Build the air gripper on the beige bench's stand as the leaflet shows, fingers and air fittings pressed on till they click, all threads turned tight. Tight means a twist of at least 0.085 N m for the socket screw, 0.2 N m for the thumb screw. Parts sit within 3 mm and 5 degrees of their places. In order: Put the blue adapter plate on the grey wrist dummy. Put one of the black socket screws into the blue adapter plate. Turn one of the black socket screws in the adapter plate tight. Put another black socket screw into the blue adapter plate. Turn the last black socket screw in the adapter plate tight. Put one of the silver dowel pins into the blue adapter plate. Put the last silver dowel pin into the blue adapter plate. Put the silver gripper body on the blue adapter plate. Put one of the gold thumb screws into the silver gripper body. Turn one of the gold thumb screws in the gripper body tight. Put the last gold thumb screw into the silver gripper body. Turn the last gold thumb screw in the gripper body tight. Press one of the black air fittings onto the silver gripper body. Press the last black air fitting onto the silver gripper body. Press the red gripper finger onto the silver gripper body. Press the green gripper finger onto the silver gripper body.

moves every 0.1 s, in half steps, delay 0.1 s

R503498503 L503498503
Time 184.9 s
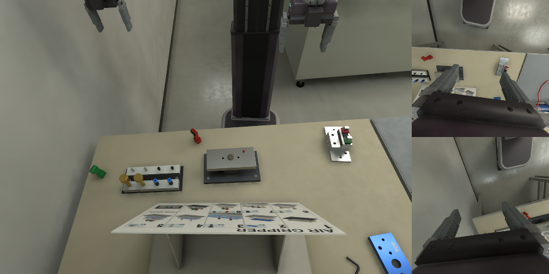C555 R412606443500600500599500488094e448492462 L553604391500600501599500487094e568490428

R503494503
R504490505
R511494512
R520506523
R527520534
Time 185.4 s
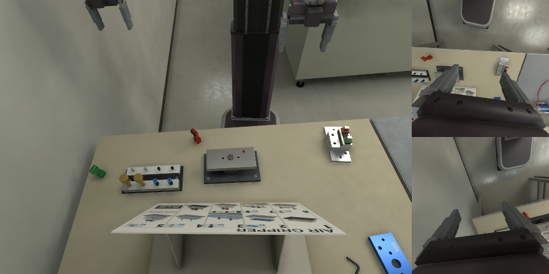C555 R413606445500600500599500488094e449492463 L553604391500600501599500487094e568490428

R533534540
R529534536
R521526527
R512514516
hold
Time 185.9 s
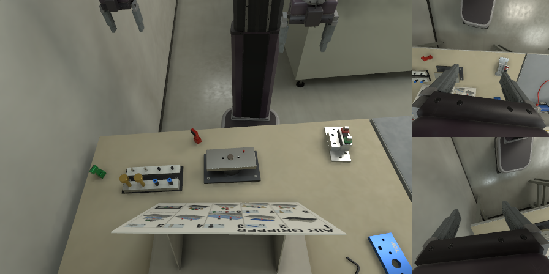C555 R419614453500600500599500488094e447493465 L553604391500600501599500487094e568490428

R504498502
hold
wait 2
R503498503
R504496505
hold
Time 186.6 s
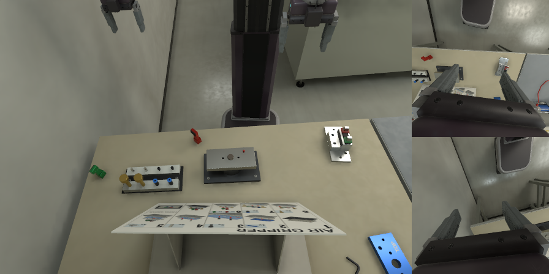C555 R419614453500600500599500488094e447494465 L553604391500600501599500487094e568490428

hold
hold
B503501498
B511502493
B522503487
B533505481
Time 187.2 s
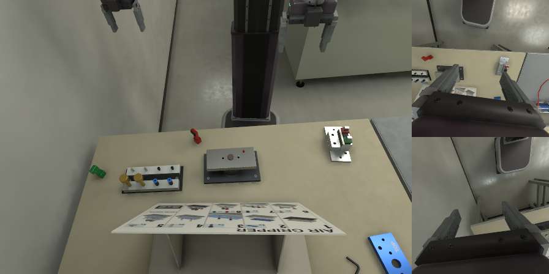C555 R419613453500600500599500487094e447494464 L553603390500600500599500487094e568490426

B543506475
B551507470
B557508467
B561508465
B562508464
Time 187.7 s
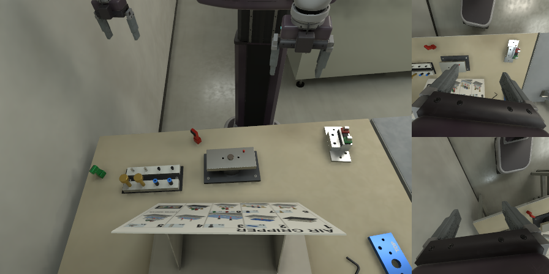C555 R416614440500600500597500477094e445494450 L543604365500600501597500477094e561490400

B561508464
B558507466
L503498503 B553507469
B545506473
B536505478
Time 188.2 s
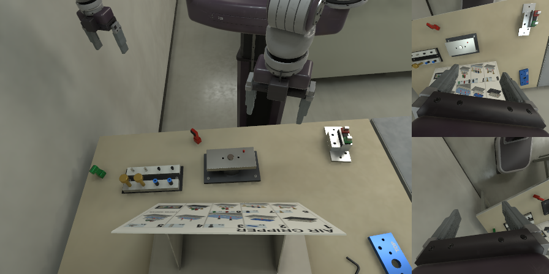C555 R409614425500600500594500465094e439493431 L525604333500600501594500465094e548490367

B526504485
B515503491
hold
hold
hold
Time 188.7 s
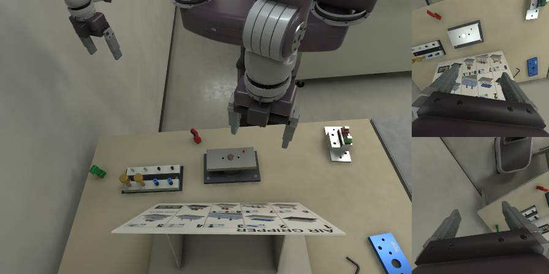C555 R406614419500600500592500460094e436493424 L517604322501600501592500460094e542490355

hold
hold
hold
hold
hold
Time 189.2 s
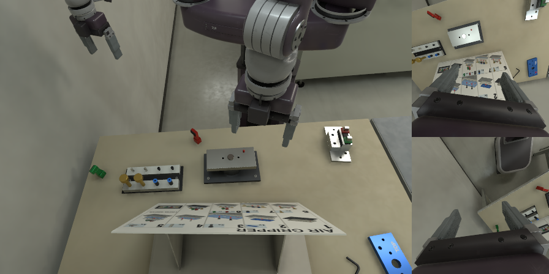C555 R406614420500600500592500461094e436494424 L517604323501600501592500460094e542490355

hold
L506494500
L512492495500498500500
L528496483500496500500
L546506473500492500497
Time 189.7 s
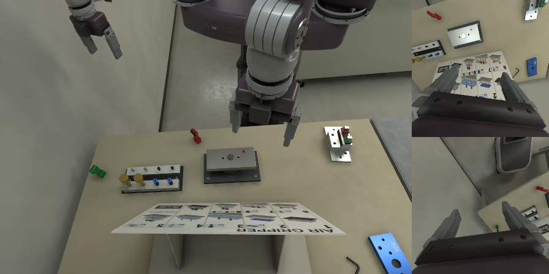C555 R406614420500600500592500461094e436494424 L518603323500600501592500461094e543490355

L566522460500490500500
L580534451500488500500
L587542448500486500500
L588546449497484500496
L588548449499484498500
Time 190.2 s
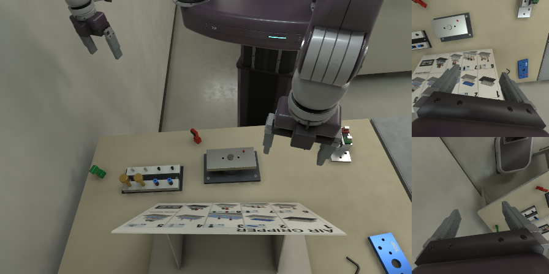C555 R406614420500600500592500461094e436493424 L535610312500600502595501470091e550494345

L590546448499486498500
L589546446497486497500
L589546446496486498496
L586550449497486500500
L584554453499486498500
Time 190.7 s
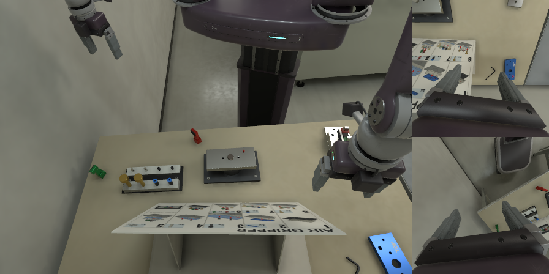C555 R406614420500600500592500461094e436494424 L557622298500600501599501483083e562505332

L578564456499486498500
L571572457499484498500
L568578459497484497500
L565580462496486498497
L563582463497486500500
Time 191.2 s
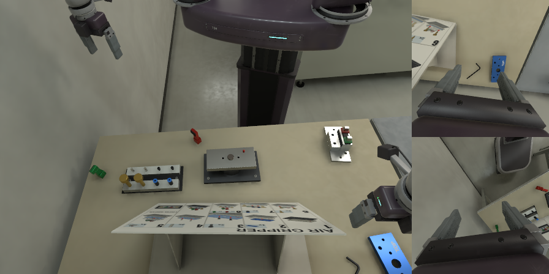C555 R406613420500600500592500461094e436493424 L577640285500600501600500497083e575523320

L563582463497486500500
L563582463499486498500
L559580464499486498500
L550574469496488498500
L540562476496490498500
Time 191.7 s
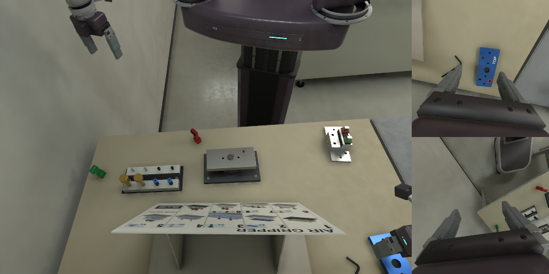C555 R406613420500600500592500461094e436493424 L593662275499600502600501510080e586549315

L525542486
L510524494499496498500
L504510499
hold
L500498500
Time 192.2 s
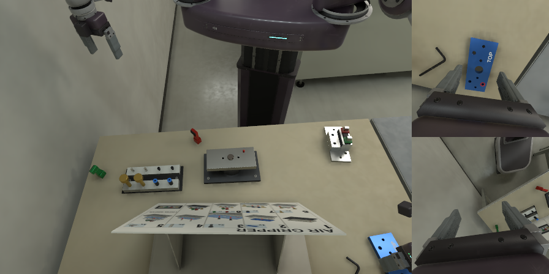C555 R406613420500600500592500461094e436493424 L599672272500600501599500515080e589563316

hold
hold
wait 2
L501496502
hold
hold
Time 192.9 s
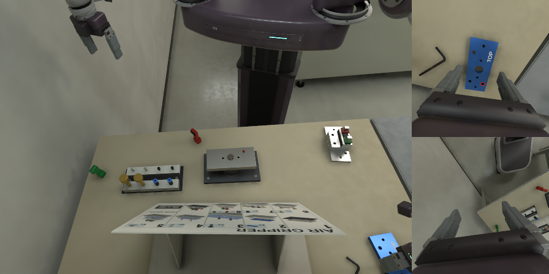C555 R406613420500600500592500461094e436493424 L599672272500600500599500515080e589562316

L500498503
hold
L500500503
L500504503
L497512503500500500494
L496518501
L497522503498502501492
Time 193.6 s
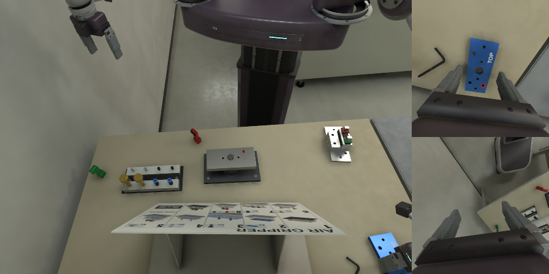C555 R406613420500600500592500461094e436493424 L598674272500600500599500515074e588564316

L497522503
L498518504
L500510503
L501504502
hold
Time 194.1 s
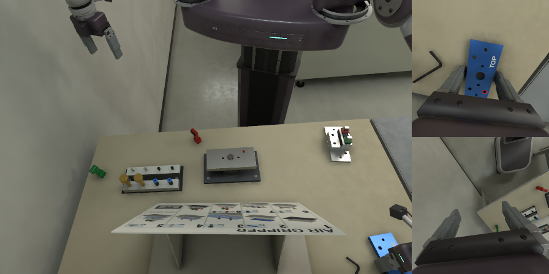C555 R406613420500600500592500461094e436493424 L598679272499600500599501514070e588569316

hold
L498498501500500500460
L498500501500500500460
L501500502500500500460
L501500502500500500490
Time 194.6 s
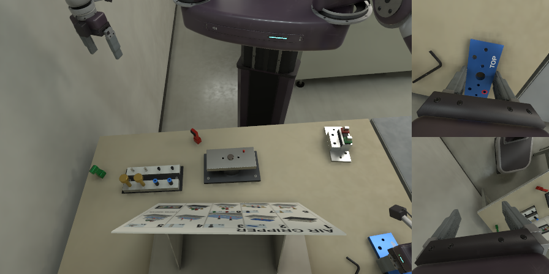C555 R406613420500600500592500461094e436493424 L598679272499600500599501514058e588569317

L501500502499500498490
L500500503499500498490
hold
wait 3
L498492504500498500500
L495482510500496500500
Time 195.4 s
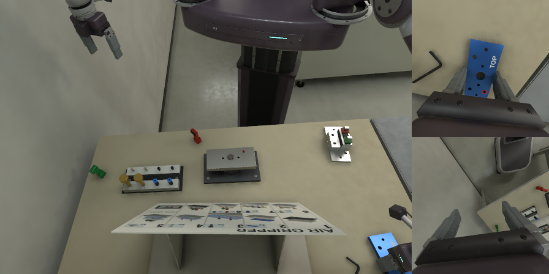C555 R406613420500600500592500461094e436494424 L598679272500600500599500514058e588569316

L486470526500488500500
L473464548500480500500
L457462572500472500500
L447464589500466500500
L443466595501462502500
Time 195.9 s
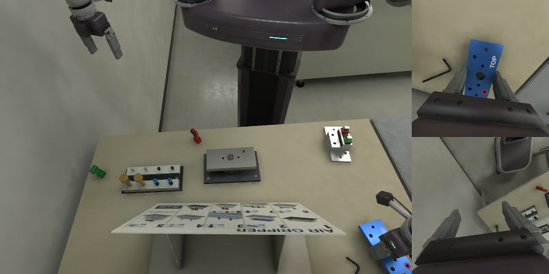C555 R406613420500600500592500461094e436493424 L592673281500600499596500528058e585555316

L442470598503462503500
L442472598501460502500
Re501500502 L441472597501460502500e457454503
Re501500502 L437470592501460502500e451460498
Re501500502 L432470586501460502500e437466504
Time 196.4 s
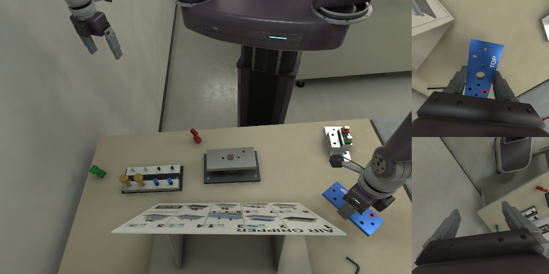C555 R406613420500600500592500461094e436494424 L577665306500600499580501560058e576539318

L420472575501460502500
L411472565501462502500
L404472557500462503500
L400474556500462503500
L399478554501460504500
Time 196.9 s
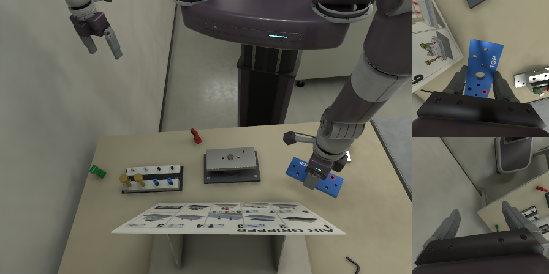C555 R406614420500600500592500461094e436494424 L555658325501600499553500585058e554531322

L399482554503460503500
L400490553503462503500
L400498550500462503500
L409504548500464503500
L424508540500468503500
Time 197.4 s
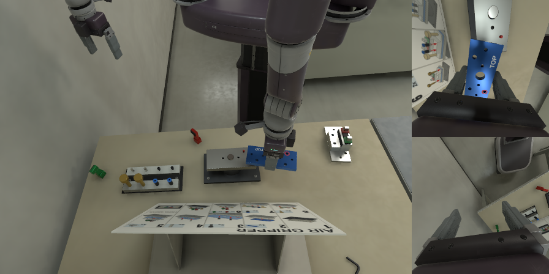C555 R406614420500600500592500461094e436494424 L528655339501600499520501598058e526528337

L449510526501476502500
L472508514501484502500
L488504505
hold
hold
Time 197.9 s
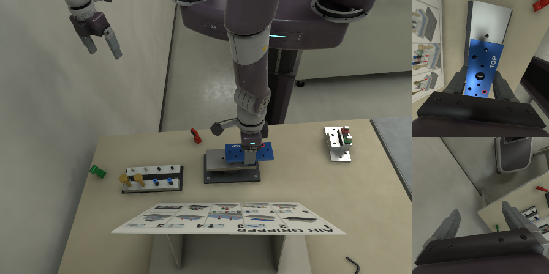C555 R406614420500600500592500461094e436494424 L516657345501600499501501600058e516530346

hold
L490496501
L477498501
L462498502
L453498501500498503500
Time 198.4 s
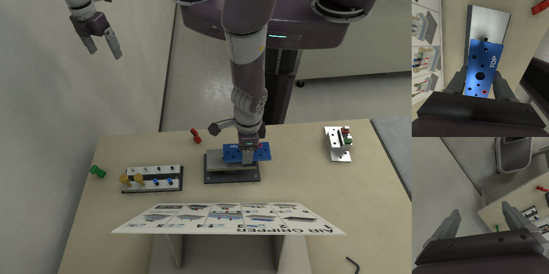C555 R406614420500600500592500461094e436494424 L513657345501600499501501600058e515530347

L453500501
L462502502
L477504501500500500500
L492506499
L500508500
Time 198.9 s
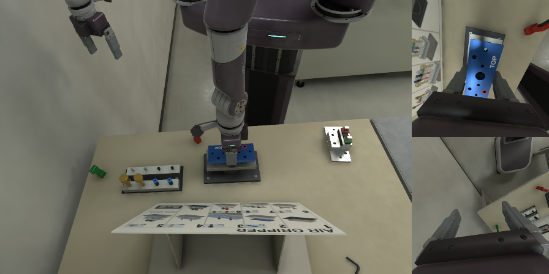C555 R406614420500600500592500461094e436494424 L502658345500600500500500600058e510532350

L503508500
L504508502
L504504502
hold
L501498502
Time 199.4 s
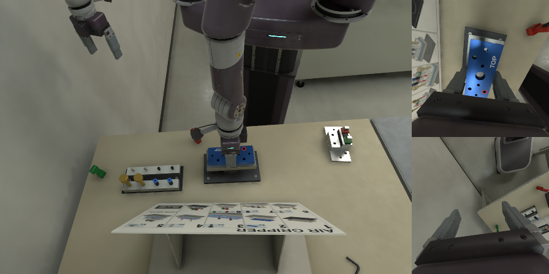C555 R406614420500600500592500461094e436494424 L502661345500600500500500600058e509535350

hold
hold
hold
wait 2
L506498500
hold
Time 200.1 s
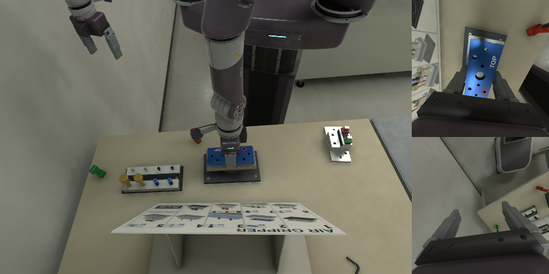C555 R406614420500600500592500461094e436494424 L502661345500600499500501600058e509535350

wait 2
L504500502
L504504502
L503506503
L503506503
hold
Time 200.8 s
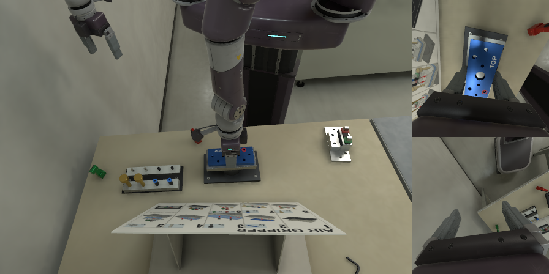C555 R406614420500600500592500461094e436494424 L502662345500600500500500600058e509536350

hold
L503504500498500501514
hold
hold
hold
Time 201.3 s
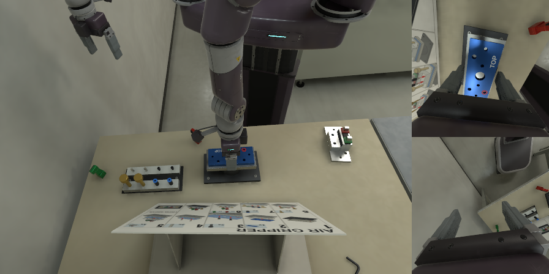C555 R406614420500600500592500461094e436494424 L503663345501600500500500600072e508537349

hold
hold
hold
hold
R506492498 L504490502
R513486491 L504482502
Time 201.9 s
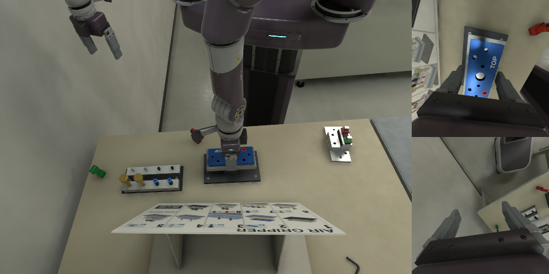C555 R406614420500600500592500461094e436494424 L502663345500600499500501600072e508537349

R529486472 L501470502
R546490452 L504464502
R559500437 L504468502
R565508432 L504478502
R553510445 L503488500
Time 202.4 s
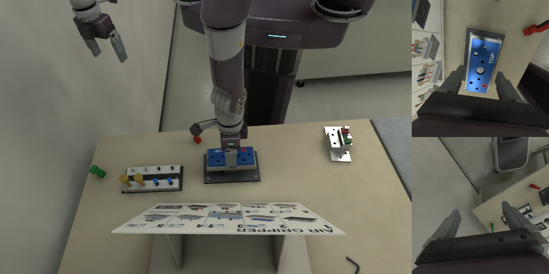C555 R414612411500600501592501460094e442491418 L503656345500600499500501600072e509529350

R536506466
R518502484 L503500503
R507500496
hold
hold
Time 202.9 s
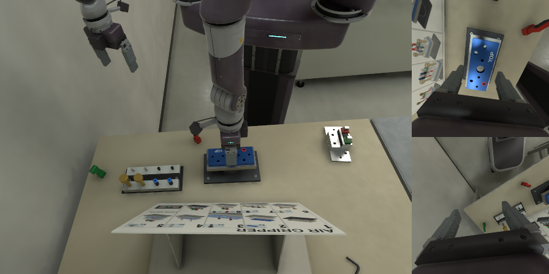C555 R422614402500600500592500461094e445491412 L503655345500600499500501600072e509528350

hold
L503498500
L503498500
L503498500
L503498500
hold
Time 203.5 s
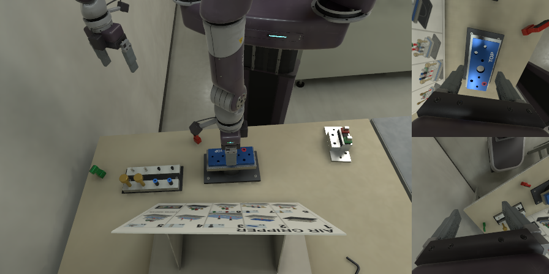C555 R422614402500600500592500461094e444491412 L503655345500600499500501600072e509528350

hold
B500500501
B497496508
B492488520
B487479535
L498498507500500500500 B483471548
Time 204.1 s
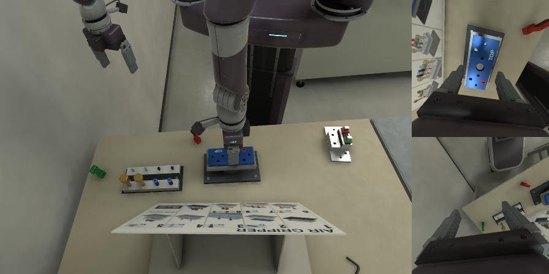C555 R422613400500600500593500464094e443491412 L504655346500600500496500600072e510528351

B479464559
B476459567
B474455573
B474455575
B475456573
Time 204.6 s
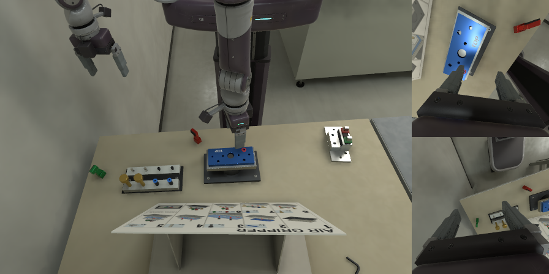C555 R414614394500600500599500487094e434491410 L507655361500600500473500596072e512528365

B477459567
B479464559
B483471549
B487479536
B492487521
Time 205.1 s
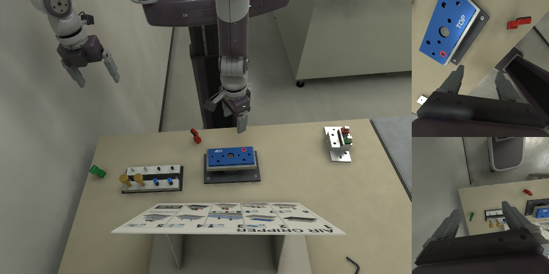C555 R410614386500600500600500509094e426491405 L508654373501600499452501588072e512528380

hold
hold
hold
hold
hold
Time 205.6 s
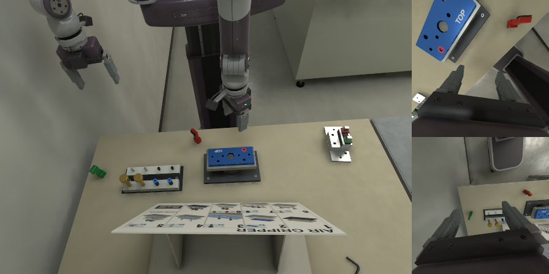C555 R410614384500600500599500511094e424491404 L508655374500600500450500587072e511528382

hold
hold
hold
hold
R503490503 L508490503
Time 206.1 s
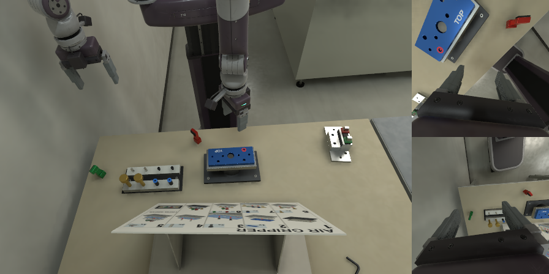C555 R410614384500600500599500511094e424491404 L508655375500600500450500587072e511528382

R501484502 L515480505
R501480504 L538472507
R503482503500496500500 L563466508
R503488503500480500500 L590466512
R504494502500460500500 L607468516
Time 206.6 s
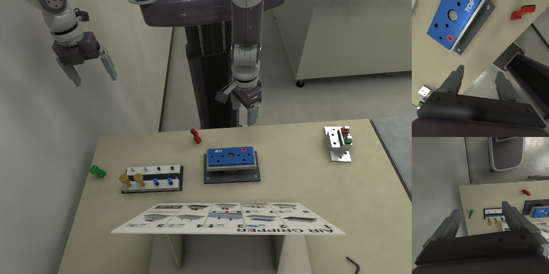C555 R409610384500600500599500514094e426489406 L517648375500600499451501587072e518523383

R503498503500434500500e501500502 L614470515e597468484
R501498502500414500500 L614470515
R501498502500406500500 L614470515
R501498504498406501500 L612470516
R501498504498422501500 L607470513
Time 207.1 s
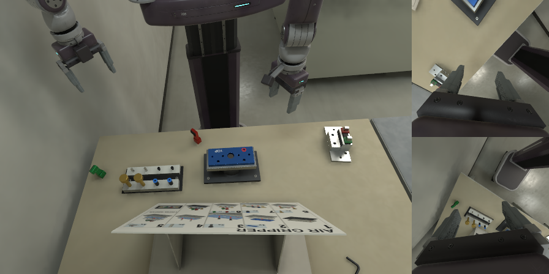C555 R410610384500600500567500575094e426489407 L547640379499600499451500587072e544514381

R501500502500444500497 L598472512
R509508495500466500500 L575480509
R517520486500480500490 L548486506
R532538470500480500500 L524492500
R545556458500472500489
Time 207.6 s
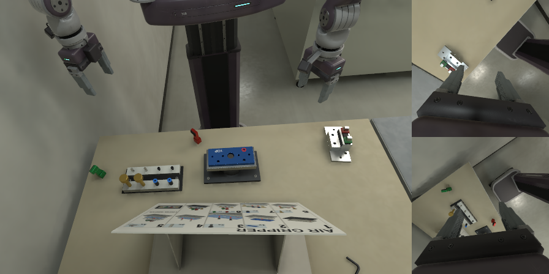C555 R412613382500600500532500595081e426490404 L566635381500600500450500587072e564509387

R556568451500466500500
R562572446497464500489
R566574445497464500500
R565574446497462500489
R565574446499462498500
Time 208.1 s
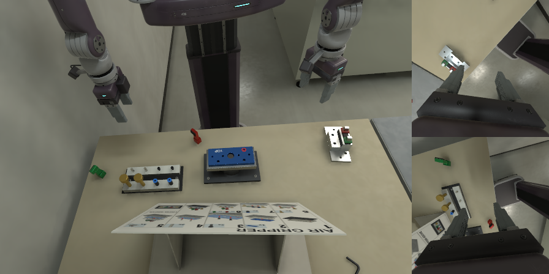C555 R428632368499600501500499600048e432505386 L566635381500600500450500587072e564508388

R566574445499462498489 L500498503
R565576443496462498500
R565576443496462498490
R562574446499464498500
R559572449499464498494
